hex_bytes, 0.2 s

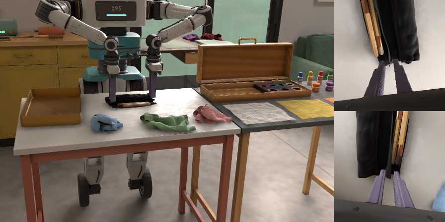R -237 572 1703, -1 100 5, 29 5 -96, 20. L -53 571 1775, -1 100 5, -28 -5 96, 20. Base. Camera 618, 1 35 94, 100 -3 0

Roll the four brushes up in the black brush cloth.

8137E9875800800800D2E80682C876800800800D1C800800800
